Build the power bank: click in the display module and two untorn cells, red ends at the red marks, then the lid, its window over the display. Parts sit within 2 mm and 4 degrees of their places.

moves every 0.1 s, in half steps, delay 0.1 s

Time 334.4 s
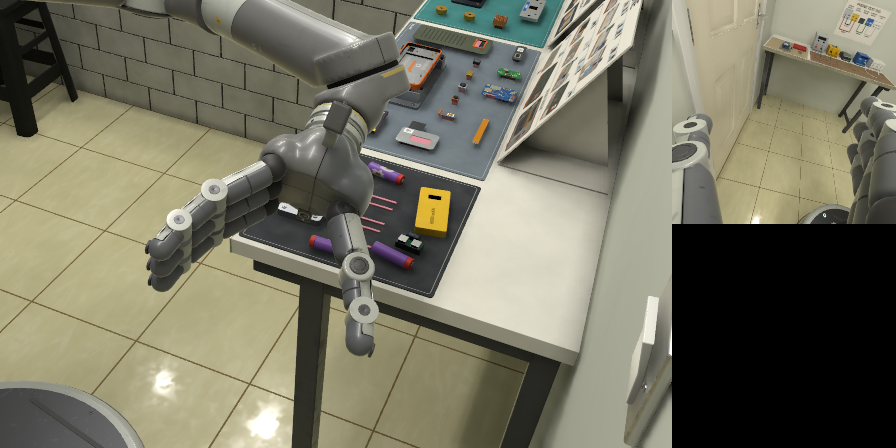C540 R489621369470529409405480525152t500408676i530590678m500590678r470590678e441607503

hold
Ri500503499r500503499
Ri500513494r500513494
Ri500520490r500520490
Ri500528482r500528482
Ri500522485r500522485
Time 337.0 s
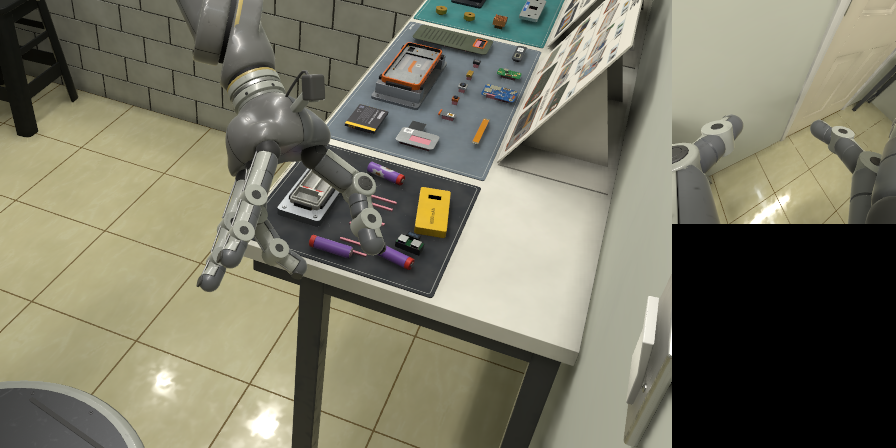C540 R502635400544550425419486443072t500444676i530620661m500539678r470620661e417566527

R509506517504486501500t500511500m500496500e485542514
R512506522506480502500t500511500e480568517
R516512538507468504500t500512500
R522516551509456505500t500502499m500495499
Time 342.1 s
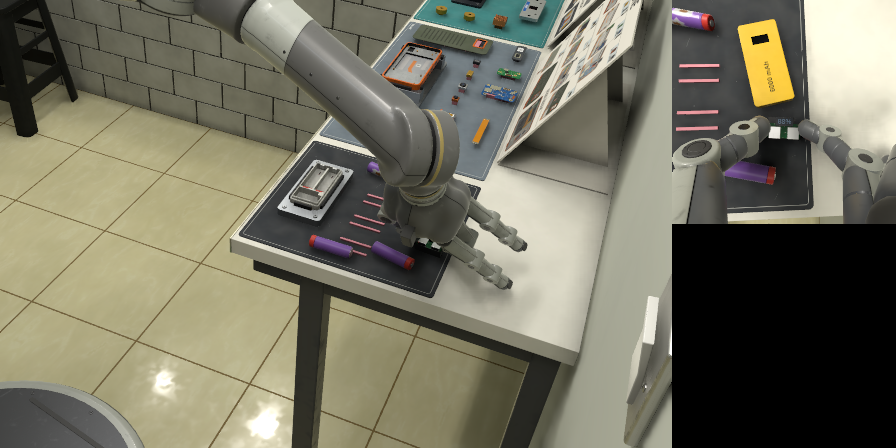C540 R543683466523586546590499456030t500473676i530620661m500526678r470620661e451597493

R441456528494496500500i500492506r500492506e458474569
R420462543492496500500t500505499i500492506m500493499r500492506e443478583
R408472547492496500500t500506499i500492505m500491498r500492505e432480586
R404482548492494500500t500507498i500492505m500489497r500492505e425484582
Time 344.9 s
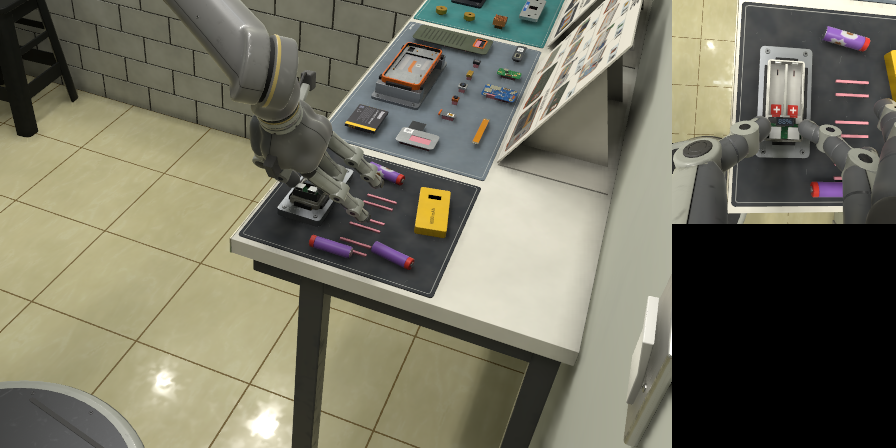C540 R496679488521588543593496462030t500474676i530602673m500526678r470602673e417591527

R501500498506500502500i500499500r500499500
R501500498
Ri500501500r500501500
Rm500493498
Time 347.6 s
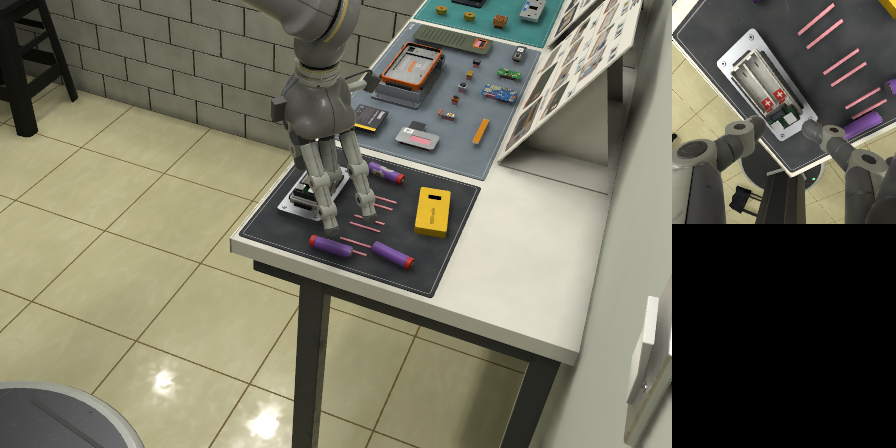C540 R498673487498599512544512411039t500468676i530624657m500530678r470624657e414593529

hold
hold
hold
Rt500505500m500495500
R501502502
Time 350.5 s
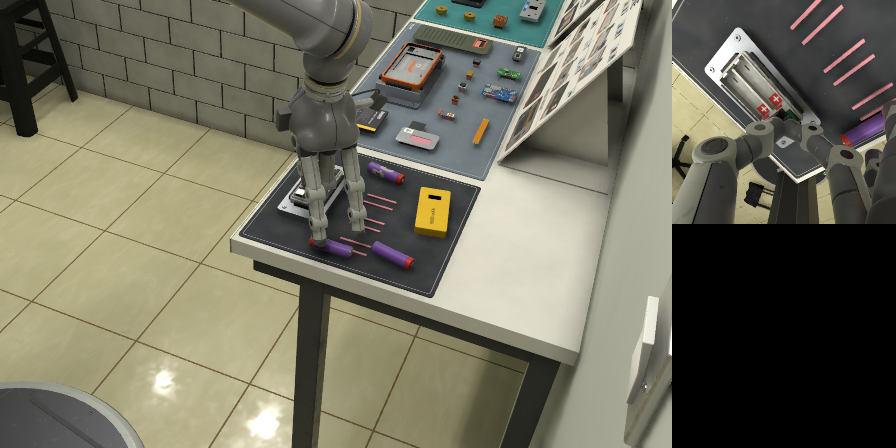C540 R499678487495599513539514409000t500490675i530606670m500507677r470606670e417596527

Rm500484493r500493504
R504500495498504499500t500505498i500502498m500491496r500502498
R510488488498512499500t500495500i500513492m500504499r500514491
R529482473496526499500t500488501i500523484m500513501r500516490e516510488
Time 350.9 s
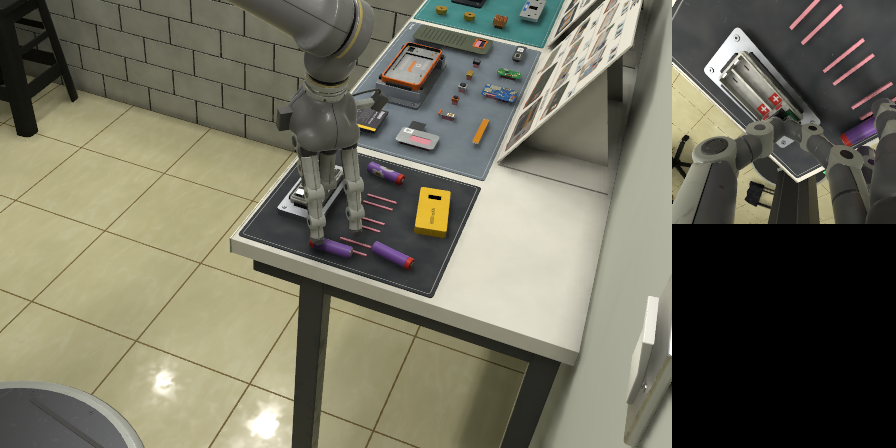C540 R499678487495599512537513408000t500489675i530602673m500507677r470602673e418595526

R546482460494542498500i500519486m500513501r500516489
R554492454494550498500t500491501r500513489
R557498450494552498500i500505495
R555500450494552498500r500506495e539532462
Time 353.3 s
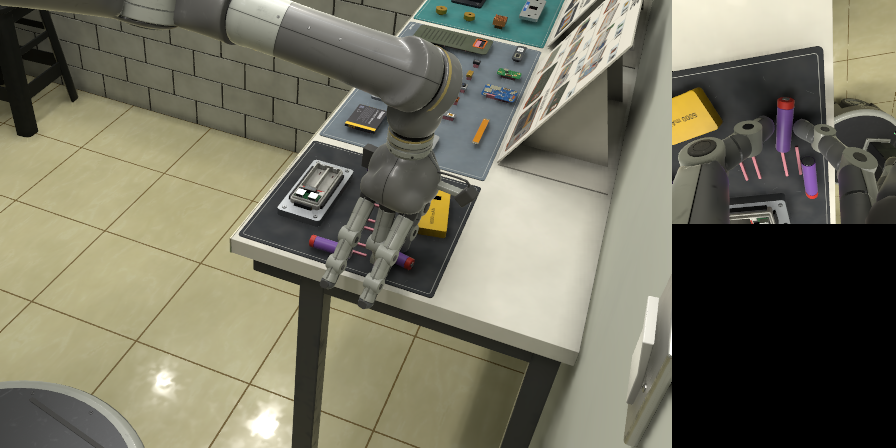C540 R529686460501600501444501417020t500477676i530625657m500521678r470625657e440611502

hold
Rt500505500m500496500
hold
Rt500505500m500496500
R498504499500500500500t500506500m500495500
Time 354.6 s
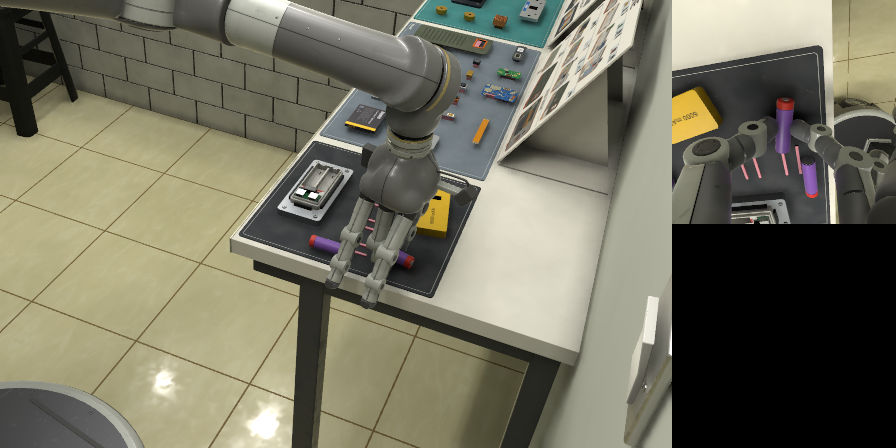C540 R529683460501600501443502418011t500482675i530613666m500516677r470610669e439610503

R472464544500542500500i500492505r500496502
R468470551500548500500i500493504r500495503e461502540
R465478554502552501500i500494504r500494503e458512535
R465484554502554501500i500493504r500494503
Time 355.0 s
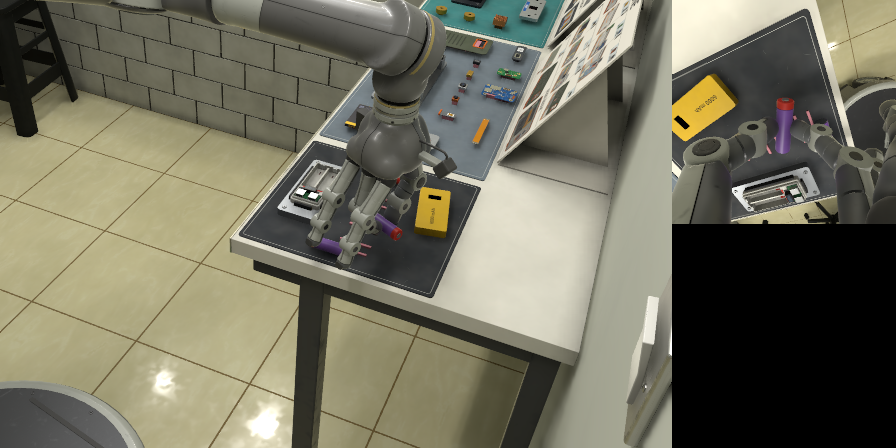C540 R523676470503600501420503440011t500482675i530604671m500516677r470606671e431611512

R465488554500554500500
R464492556500554500500i500493504r500495502
R464494558500556500500r500495502e450522527
R464494556500554500500e452526521
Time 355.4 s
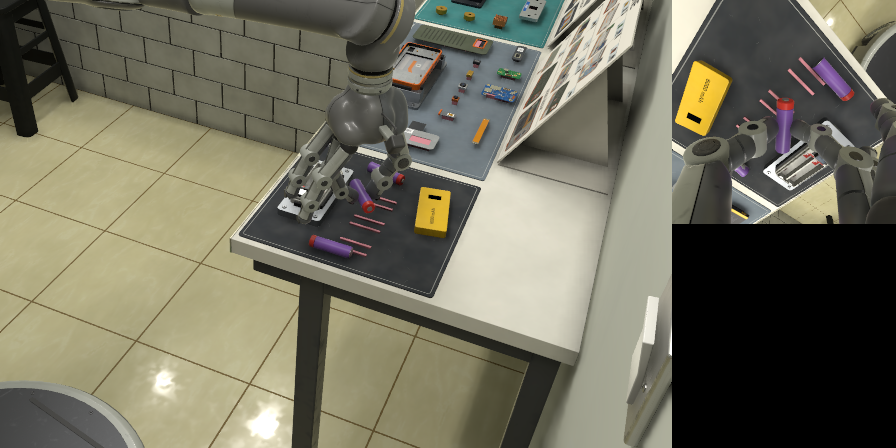C540 R516674481504600501404504473011t500482675i530598675m500516677r470600674e423613518

R465498554500554500500r500496502e453510525
R465502554500554500500e453494530
R467504553500550500500e456494526
R472510544500542500500e462494522
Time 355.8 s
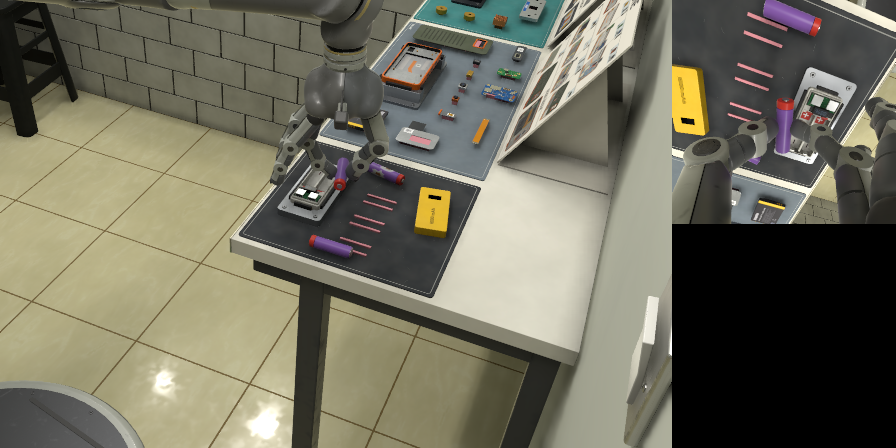C540 R508673494505600499402505520011t500482675i530595677m500516677r470595676e409616525

R481516528500528500500e475496513
R490520514500514500500
R497516503
R500508500
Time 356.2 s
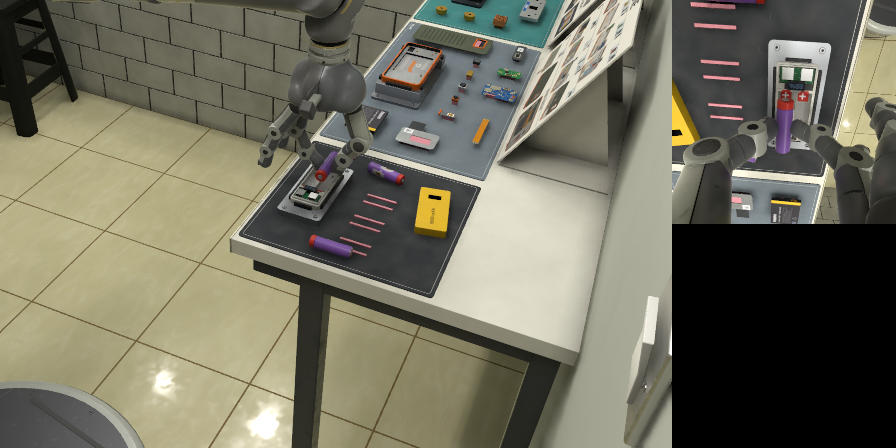C540 R504677500505600498407506537011t500482675i530595677m500516677r470594677e405617526

hold
hold
hold
R502502501
R502506499499500502500
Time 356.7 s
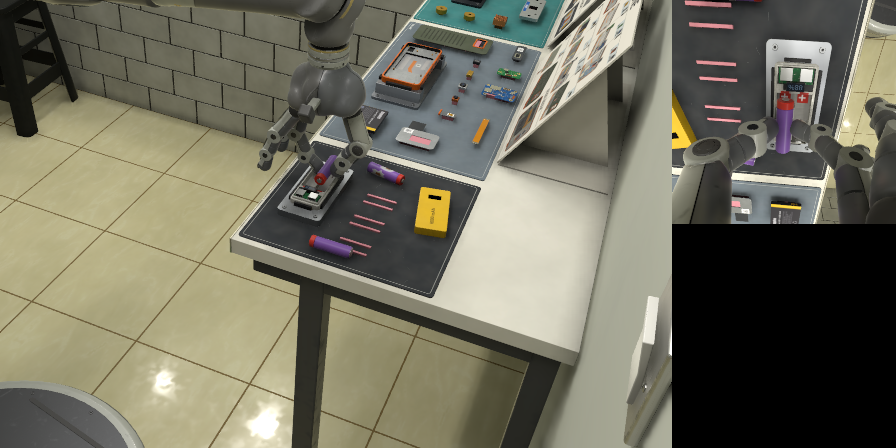C540 R504678500505600498407506537011t500482675i530595677m500516677r470594677e405617526

R501510498e504498499
R501512498e499494504
R500508500e497496503
R500506500e496500501
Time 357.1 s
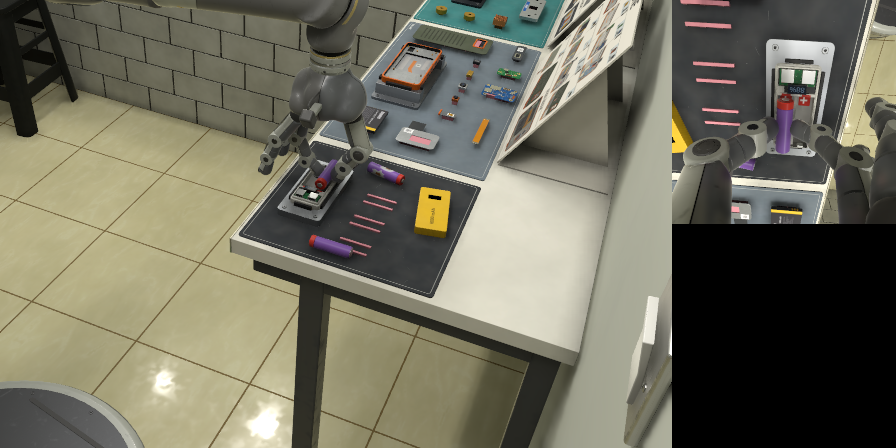C540 R504680499504600498407505537011t500482675i530595677m500516677r470594677e406616526

hold
hold
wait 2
Rt500508497m500487495
Rt500499500m500499500
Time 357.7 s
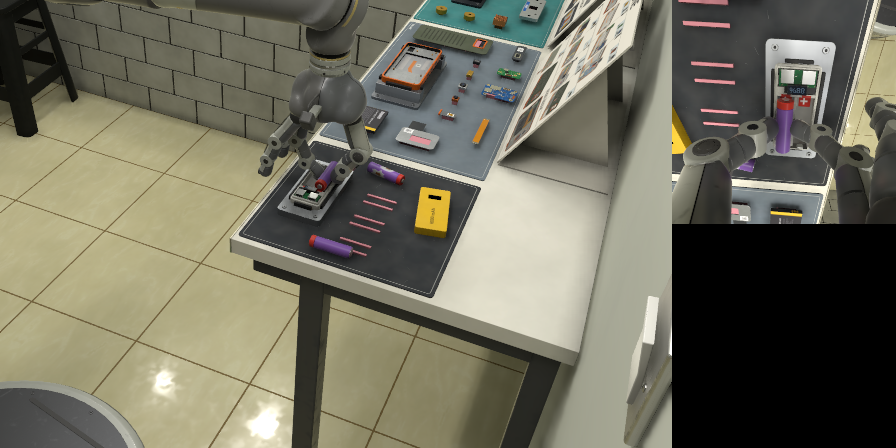C540 R504680499504600497407505537011t500482675i530595677m500516677r470594677e406616526

Rt500498500m500501500
Rt500498500m500502500
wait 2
R500498500
R500496500
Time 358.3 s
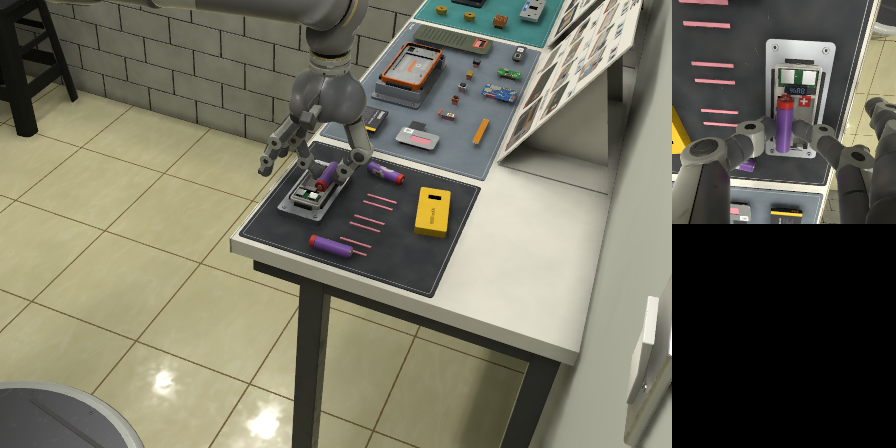C540 R504680499504600497407505537016t500479676i530595677m500519678r470594677e406616526

R500490500
R500482500t500499500i500510495r500510495
R498480501i500517491m500501500r500519490
R495482503i500523486r500523486
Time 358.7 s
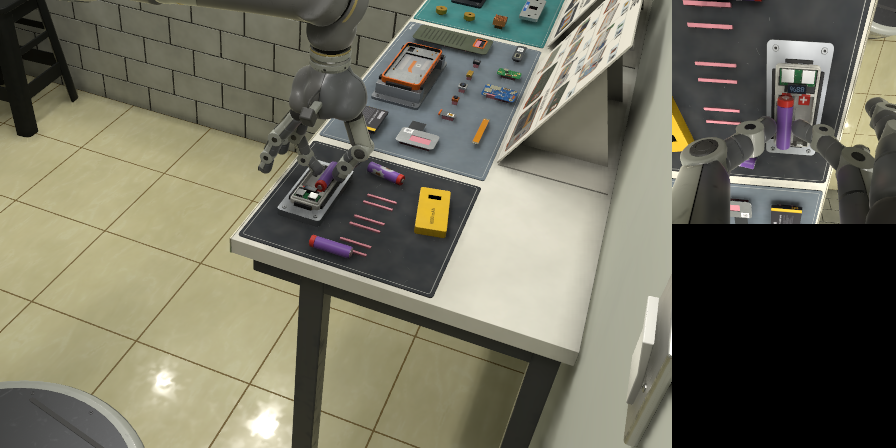C540 R504678499504600497407505537016t500479676i530596676m500519678r470596676e406614527

R495488503501502498500t500499500i500519487
Rr500511491
R500500500500500500500i500507494r500508493
Ri500504496r500506495
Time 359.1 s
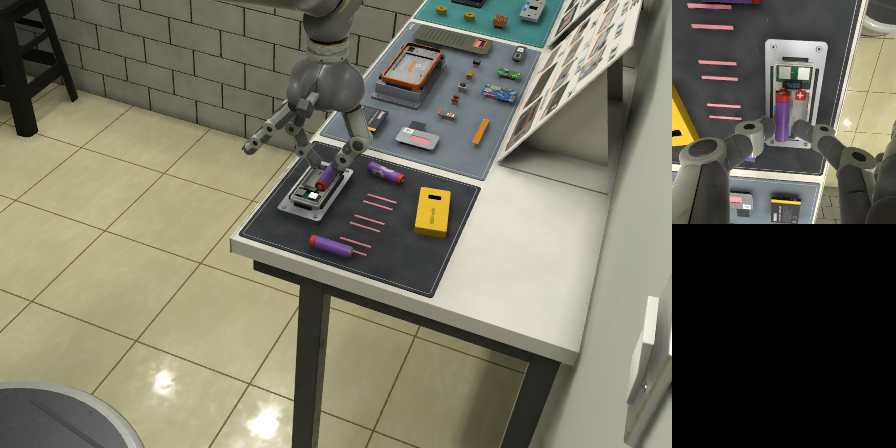C540 R504675500505600498408506538018t500478676i530621661m500520678r470619661e405613528

Ri500503497
Rt500505500m500496500r500502498
R500502500
R500504500m500496500
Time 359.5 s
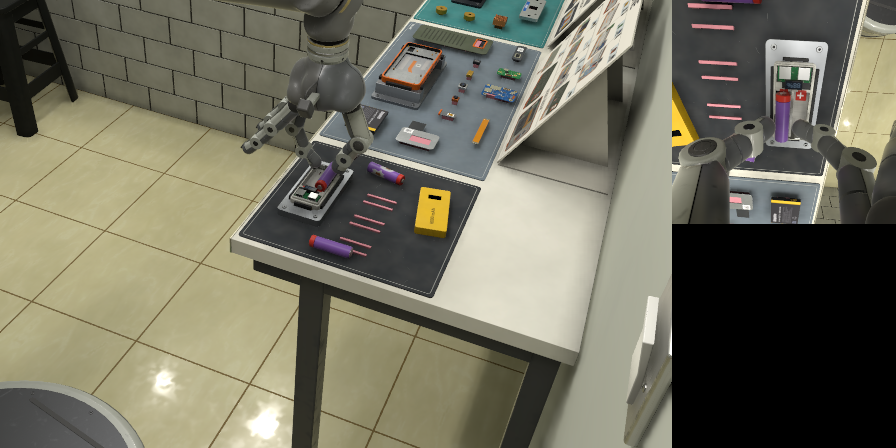C540 R504676500505600498407505538017t500479676i530621660m500519678r470624657e405613528

Rt500505500m500495500
R500504500t500505500
R500504500m500495500
R500506500t500505500m500495500
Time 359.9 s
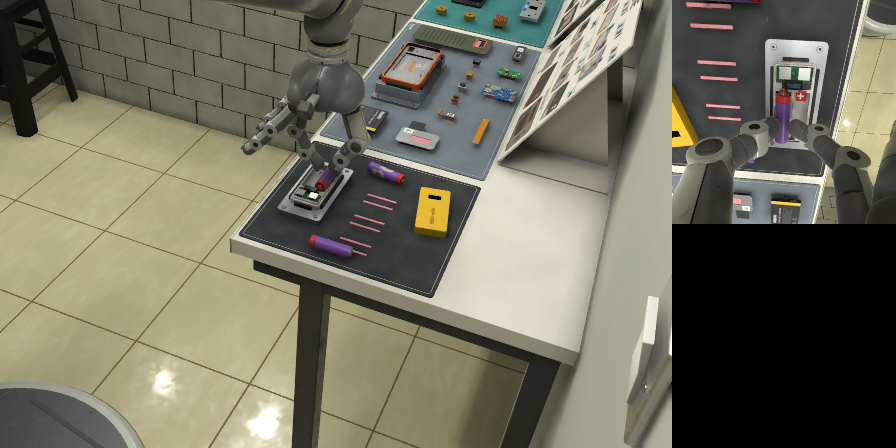C540 R504676500505600498407505538006t500485676i530621660m500514678r470625657e405613528

R500508500t500505500m500495500
R500510500t500502500m500498500
R500510500t500503498i500503497m500494497r500498502
R500512500t500503498i500501499m500493497r500496503
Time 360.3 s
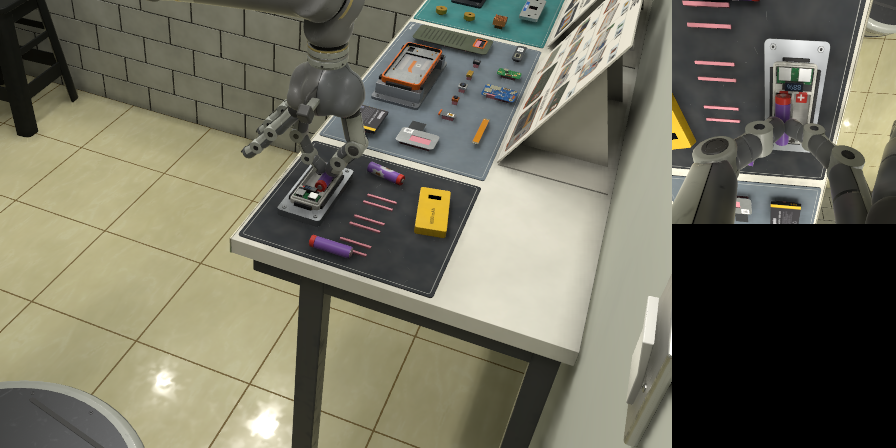C540 R504678500505600498407506538000t500489676i530621660m500510678r470625657e405614527

R500514500i500500499m500494497r500496504
R500514500i500500499r500495504
R498512499i500501499r500496504
R498510499r500495504
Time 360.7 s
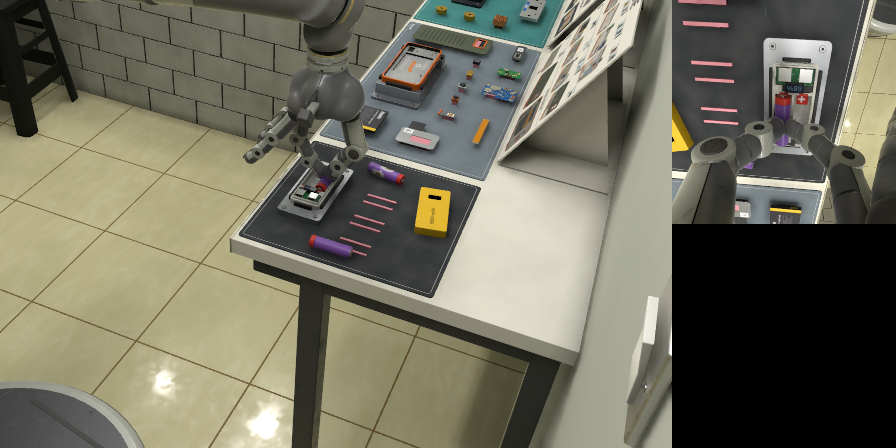C540 R504680500505600498407506537000t500489675i530617664m500509678r470621660e405615527

hold
hold
R499492496499494502500t500502499i500505496m500496498e504498499
R499478489499486502500t500496500m500502499r500504497
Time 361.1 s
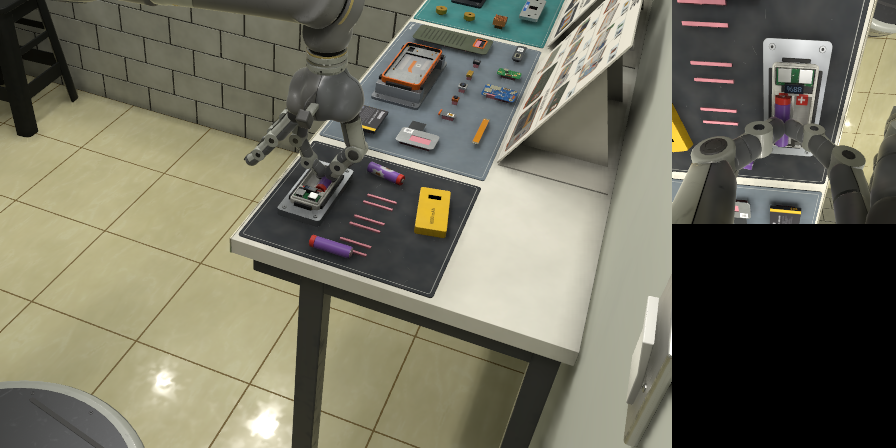C540 R504680500505600498407506537000t500489675i530616664m500509677r470616664e405615527

R500474473502466501500t500490501i500505496m500510501r500508494
R498478458502446501500t500488501i500505495m500512501r500508493
R499486448499436502500t500491501i500505496e523468501
R499492448499432502500e526470497
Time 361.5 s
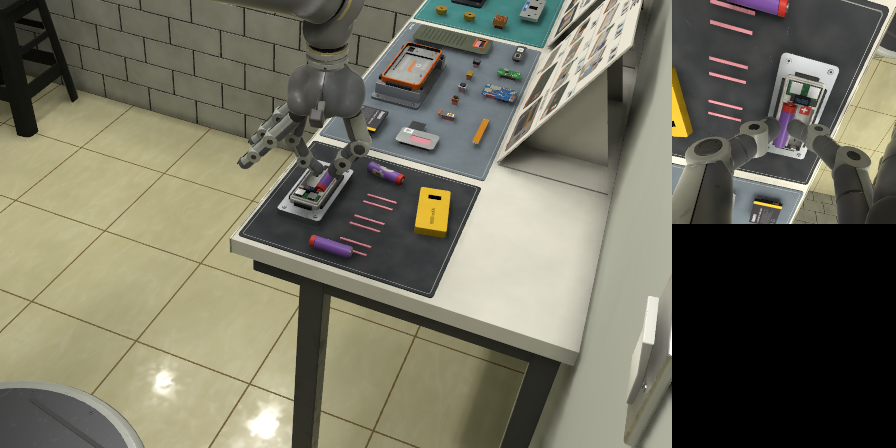C540 R503675493505600500400505507014t500480676i530621661m500518678r470623659e408608528

R499498448499432502500e528468496
R500500446499432502500i500504496e529470494
R498504445498432501500e530472492
R497504447498432501500e530474490
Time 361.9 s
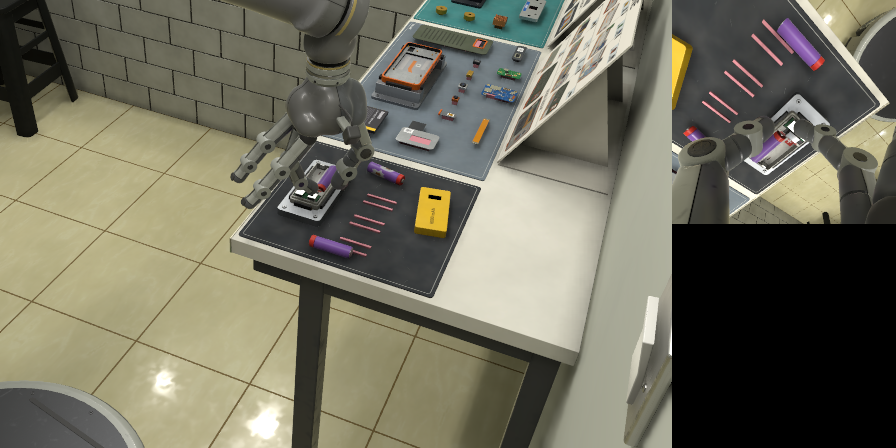C540 R503674481503600502410504456021t500477676i530622659m500521678r470624657e415602527

R497506447498432501500i500504496e531474488
R499508449499434502500e532480485
R499510456500442500500e527486485
R498512464498454499500
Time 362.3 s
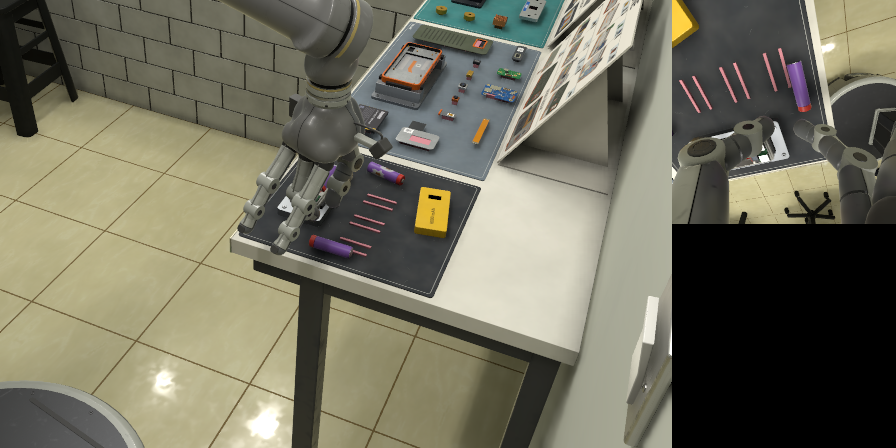C540 R503676470501600502444503417021t500477676i530622660m500521678r470624657e422597524

R499510475498470499500
R500508487500482500500
R500506494
R501502498498498499500
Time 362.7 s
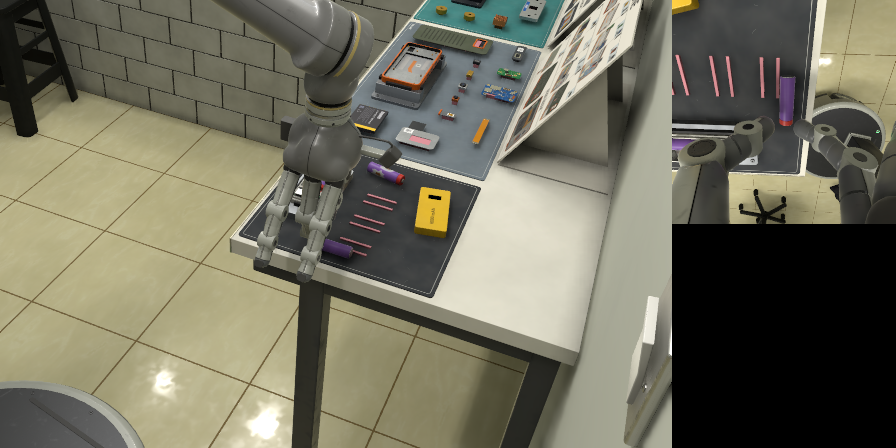C540 R502678465501600502462502407021t500477676i530622660m500521678r470624657e424596522

hold
hold
R507504498
R514508494
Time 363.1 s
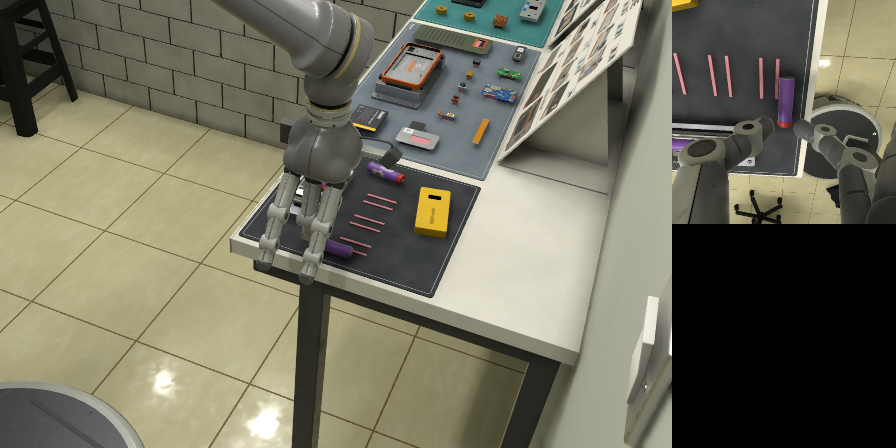C540 R503679465501600501463502407021t500477676i530622660m500521678r470624657e424597522

R519516493
R517524493
R510526495500500500500
R502524499
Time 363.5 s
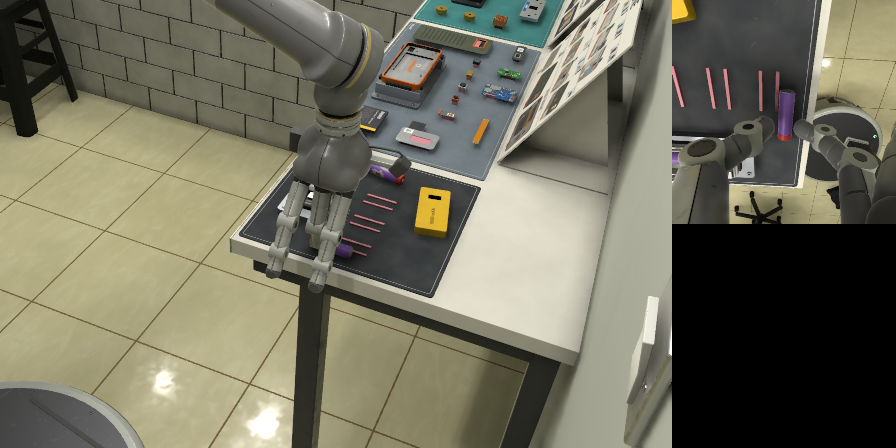C540 R506682463501600501462502407021t500477676i530622660m500521678r470624657e426598520

R500516500
R500510500
hold
hold
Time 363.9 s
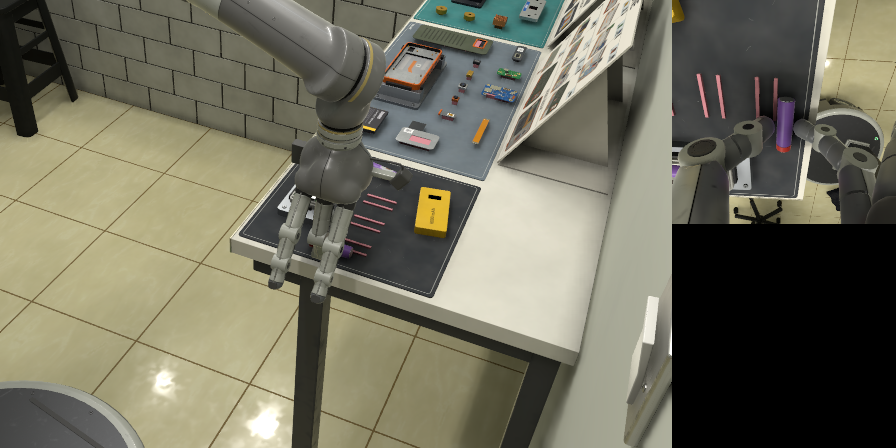C540 R507686463501600501463502407020t500477676i530622660m500521678r470624657e427600519

Rt500504500i500503497m500497500
Rt500505500m500496500
hold
Rt500505500m500496500
Rt500503499m500496499
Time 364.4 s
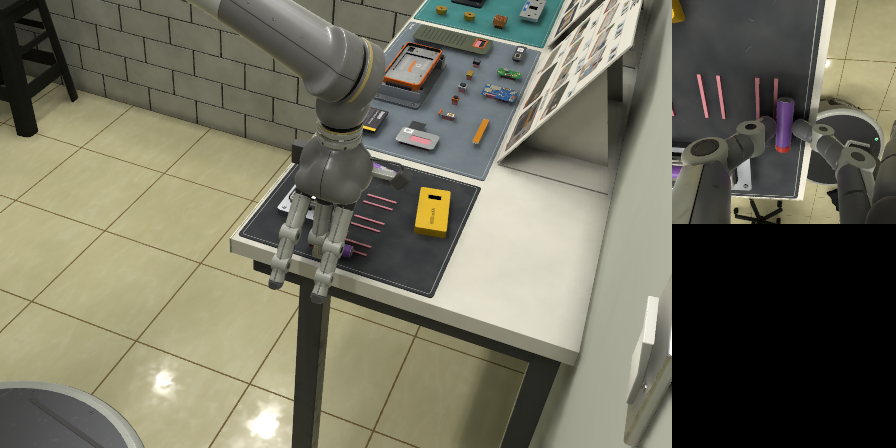C540 R507686463501600502463502407015t500480676i530621660m500519678r470624657e427600519

Rt500509497i500501499m500487495r500496503
Rt500514494i500497502m500477490r500494505
Rt500516492i500494505m500475488r500492506
R498500499t500517493i500493505m500475489r500492506
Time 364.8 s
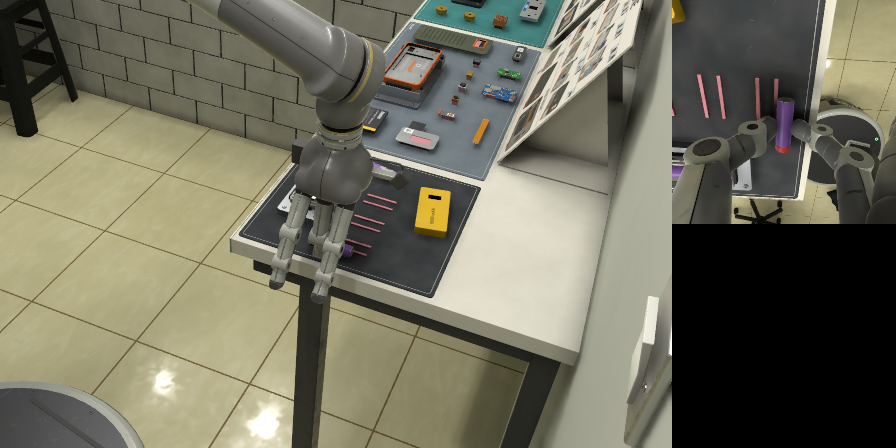C540 R507686463501600502463502407011t500482676i530617664m500516677r470620660e427600519

R498486499i500495504r500492506e500500500
R499470504499494502500i500496503r500492505
R496462520495476503500i500494504r500492505
R493462538491460502500i500497502r500492505
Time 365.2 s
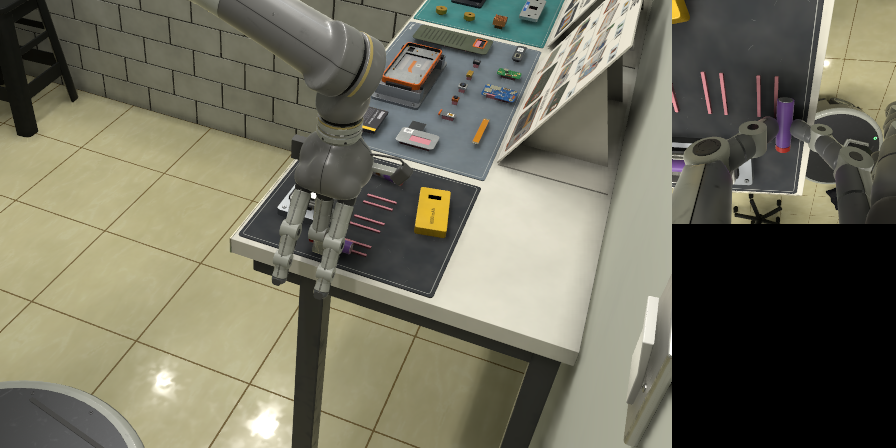C540 R506682464500600501466501406011t500482675i530611669m500516677r470611667e426597520

R489468549489448501500
R488474553487440500500i500499501r500494504e457486531
R488482553487438500500r500493504
R488486555488438498500
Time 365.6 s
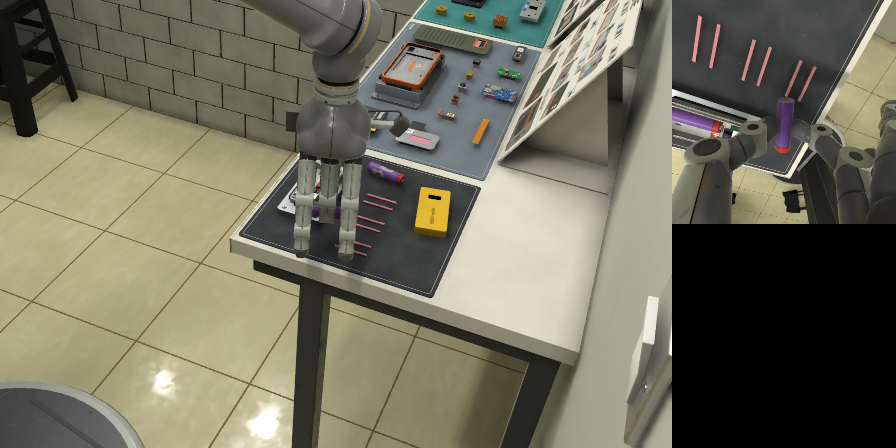C540 R504676473501600494501494400011t500482675i530608670m500516677r470604671e419594526

R487490557486438498500i500500499r500493504
R485492556487438496500e437502529
R486494554489438495500e436504526
R486496552490436493500e434504524
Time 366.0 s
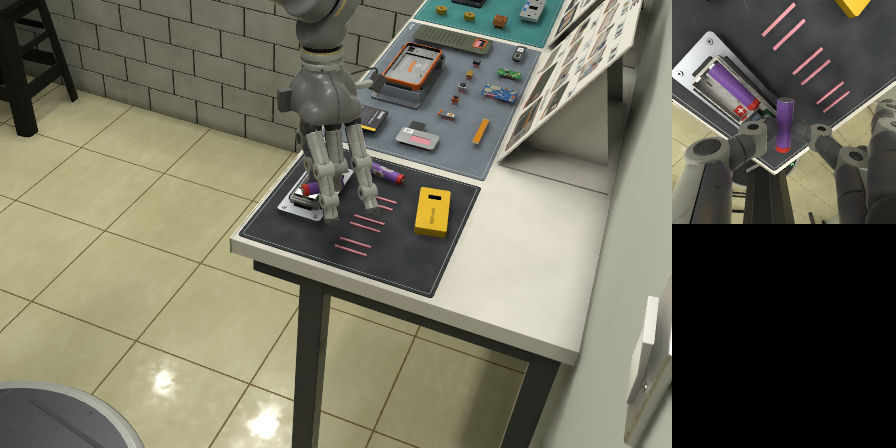C540 R501673486509598485552483416011t500482675i530603674m500516677r470596676e403593534

R486500552492438491500e433504521
R486504552493440489500e434506518
R489508545495448490500e444508512
R491512535496458493500e458508508
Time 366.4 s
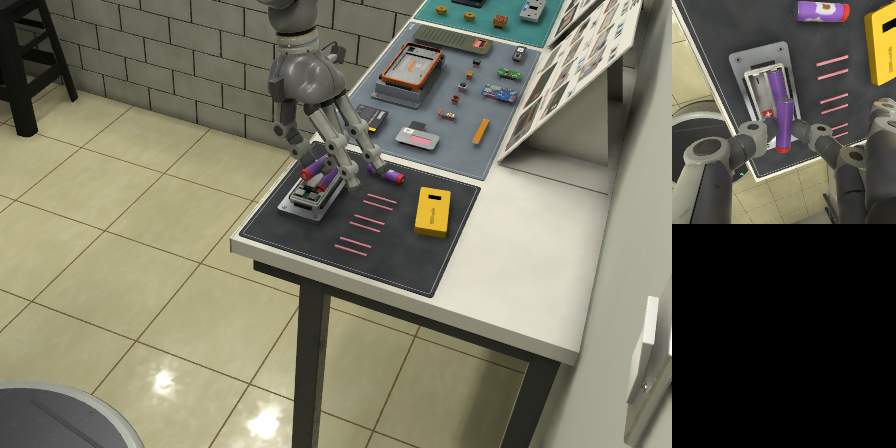C540 R499674498523596487583474450011t500482675i530602674m500516677r470595676e389594538

R494518519497476495500e474516503
R498520508501492498500
R499512502500498500500
R500504500
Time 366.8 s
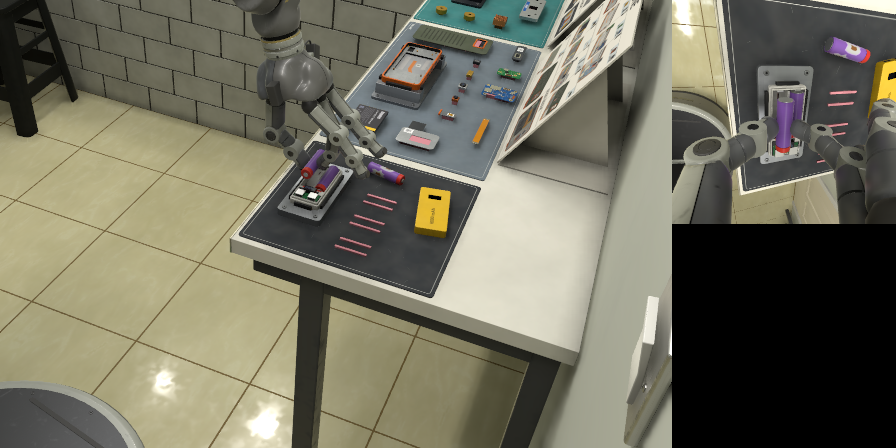C540 R498677502527596489589471464011t500482675i530602674m500516677r470595676e386596538

hold
hold
R500504500502500501500
R498508499
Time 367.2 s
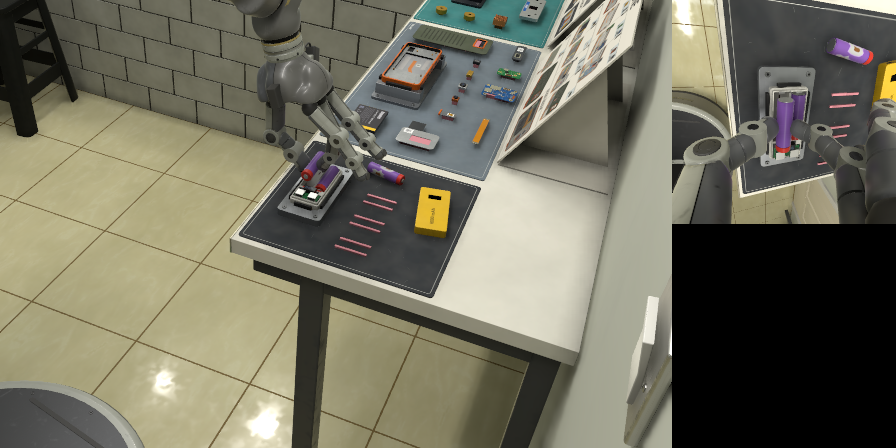C540 R498678502527596489589471464011t500482675i530602674m500516677r470595676e386597538

R498510499
R499512502
R499510502
R500506500
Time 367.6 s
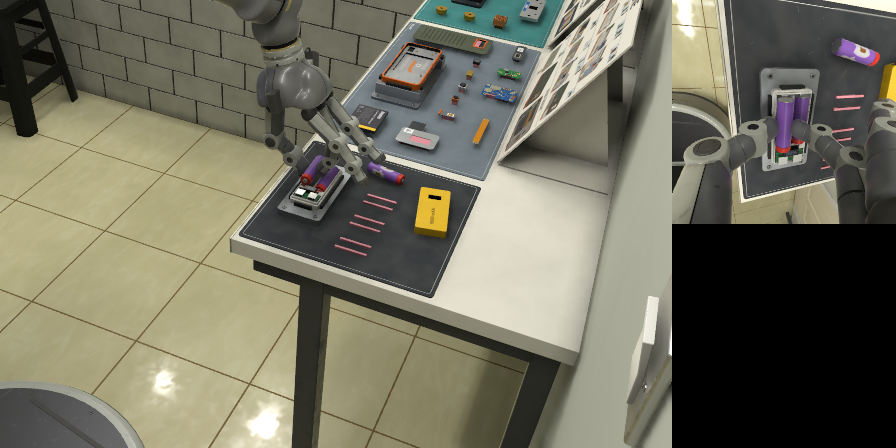C540 R498680502527596490589471464011t500482675i530602674m500516677r470595676e386598538

hold
R500502500
hold
hold
Rt500508497i500503498m500487495
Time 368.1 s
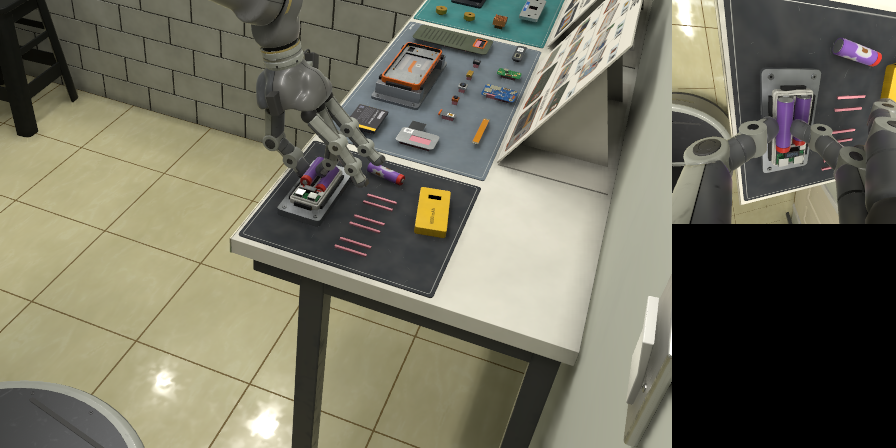C540 R498680502527596490589471464011t500482675i530602674m500516677r470595676e386598538

Rt500499500i500501500m500499500
Rt500499500m500501500
Rt500498500m500502500
Rm500502500
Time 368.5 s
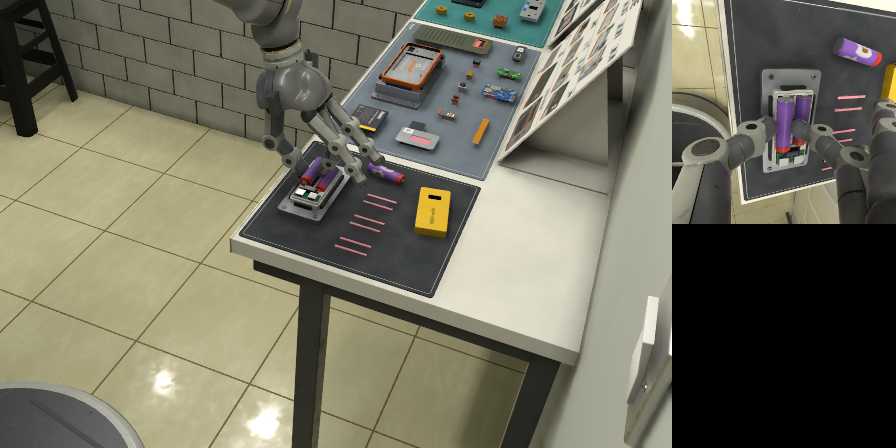C540 R498680502527596490589471464014t500480676i530601674m500517677r470595676e386598538

Rr500502499
R501500498t500499500i500504498r500505497
R501496498m500502501
R500490500r500504498
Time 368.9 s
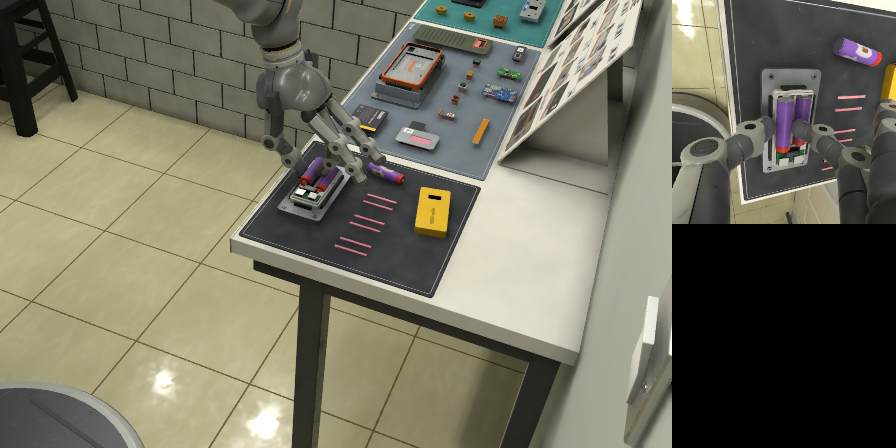C540 R498680502527596490589471464016t500479676i530605672m500518677r470599674e386598538

R500482500m500502501
R502480499502500507500i500508495m500501500r500509495
R507482498508500521500i500507495r500514491
R511488497510500524500t500499500i500513490r500518488
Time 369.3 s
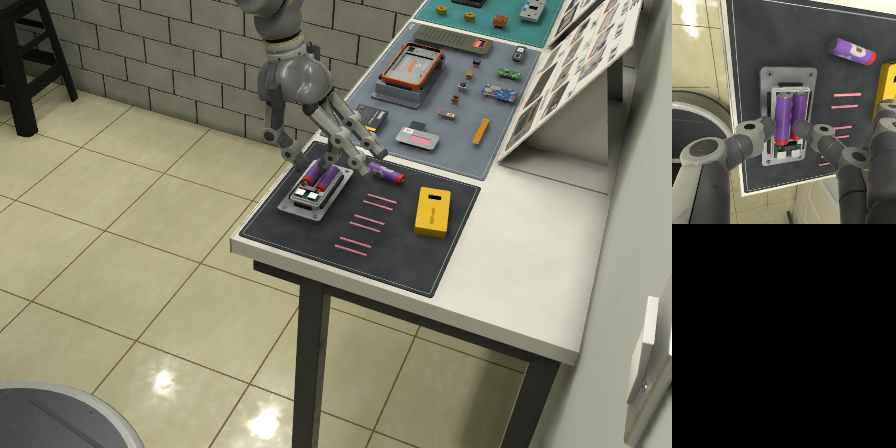C540 R498676502520598492591478464018t500479676i530607671m500520678r470607670e392591538

Ri500510493r500515489
R500496500i500517487
Rr500506495
Ri500509492r500504497
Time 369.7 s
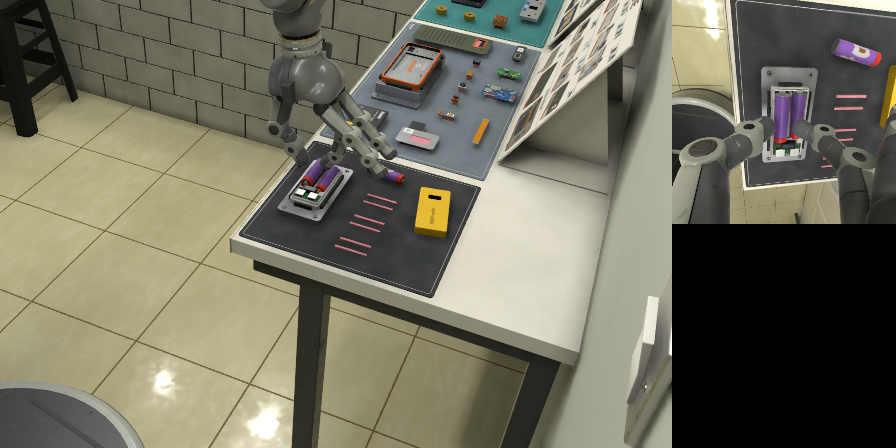C540 R499675502515599494592484463019t500478676i530618663m500520678r470621660e397588537

R501502498t500505500i500505495m500496500
R500502500e502508499
R500502500t500505500m500496500e502508499
R500504500t500505500m500495500e502504499
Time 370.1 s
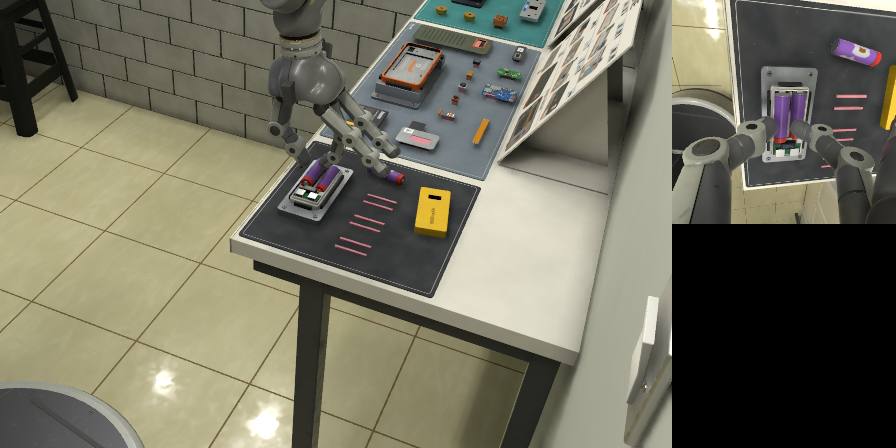C540 R499676502515599494592484463012t500481676i530620661m500517678r470624657e397588537

R500504500t500505500e502504499
R500504500t500505500m500495500
R500506500t500505500m500495500
R500510500t500505500m500495500
